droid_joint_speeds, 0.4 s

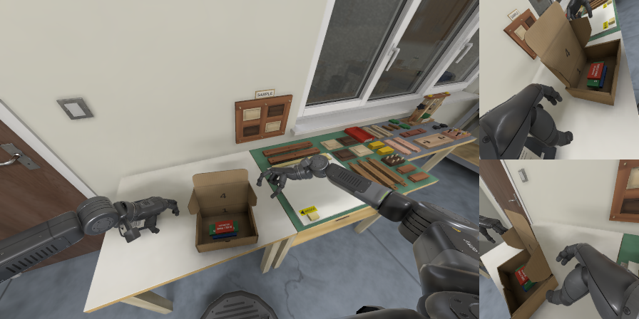R joints 45 53 -58 82 121 -51 -13, 461 -185 171, -37 65 -67, 88 48 -1, 63, tips 15 8 124, 24 85 125, 6 86 125, -10 40 66, -21 39 60. L joints 49 68 -72 118 63 -40 10, 394 209 150, 0 -6 -100, -73 68 -4, 66, tips 15 -6 124, 24 -87 126, 6 -87 125, -10 -40 66, -22 -39 60. Torso joints 390. Base. Camera 74 -13 708, 73 -11 -67, -15 -99 0

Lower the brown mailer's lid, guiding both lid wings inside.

[0.00, 0.00, 0.00, 0.00, 0.00, 0.00, 0.00, 0.34, 0.000, 0.000, 0.000, 0.000, 0.000, 0.000, 0.000, 0.000, 0.000, 0.000, 0.000, 0.000, 0.000, 0.000, 0.000, 0.06, -0.09, 0.21, -0.54, 1.37, 0.11, -1.23, 0.31, 0.000, 0.000, 0.000, 0.000, 0.000, 0.000, 0.000, 0.000, 0.000, 0.000, 0.000, 0.000, 0.000, 0.000, 0.000, 0.000, 0.000, 0.000, 0.000]
